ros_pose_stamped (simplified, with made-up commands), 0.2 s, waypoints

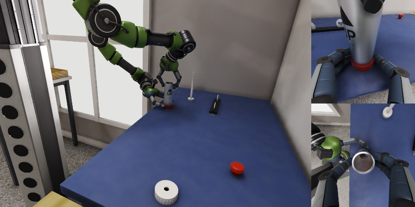R 540 94 125, 9 28 -96, 95 -30 0, 43, tips 0 -31 146, 12 29 146, -12 30 147. L 536 95 21, 75 -56 -34, -62 -78 -9, 47, tips 0 32 145, 12 -31 146, -12 -34 147. Base. Camera 439 -789 366, 4 93 -37, 100 -3 4
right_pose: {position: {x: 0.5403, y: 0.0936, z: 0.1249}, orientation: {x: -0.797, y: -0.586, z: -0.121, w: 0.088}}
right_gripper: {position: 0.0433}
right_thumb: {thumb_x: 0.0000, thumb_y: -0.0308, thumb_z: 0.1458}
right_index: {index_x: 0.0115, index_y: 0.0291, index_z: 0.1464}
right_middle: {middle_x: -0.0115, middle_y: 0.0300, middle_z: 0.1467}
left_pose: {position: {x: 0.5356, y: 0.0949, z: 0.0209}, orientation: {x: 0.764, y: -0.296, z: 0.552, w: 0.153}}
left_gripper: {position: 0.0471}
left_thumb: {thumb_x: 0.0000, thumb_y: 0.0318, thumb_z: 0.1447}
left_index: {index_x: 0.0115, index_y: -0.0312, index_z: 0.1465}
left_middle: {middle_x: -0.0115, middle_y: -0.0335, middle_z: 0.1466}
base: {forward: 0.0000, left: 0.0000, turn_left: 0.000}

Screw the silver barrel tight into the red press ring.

right_pose: {position: {x: 0.5403, y: 0.0943, z: 0.1240}, orientation: {x: -0.894, y: -0.424, z: -0.135, w: 0.063}}
right_gripper: {position: 0.0399}
right_thumb: {thumb_x: 0.0000, thumb_y: -0.0265, thumb_z: 0.1447}
right_index: {index_x: 0.0115, index_y: 0.0266, index_z: 0.1459}
right_middle: {middle_x: -0.0115, middle_y: 0.0274, middle_z: 0.1460}
left_pose: {position: {x: 0.5365, y: 0.0931, z: 0.0209}, orientation: {x: 0.781, y: -0.243, z: 0.564, w: 0.114}}
left_gripper: {position: 0.0322}
left_thumb: {thumb_x: 0.0000, thumb_y: 0.0149, thumb_z: 0.1404}
left_index: {index_x: 0.0115, index_y: -0.0186, index_z: 0.1433}
left_middle: {middle_x: -0.0115, middle_y: -0.0176, middle_z: 0.1431}
base: {forward: 0.0001, left: -0.0002, turn_left: 0.000}
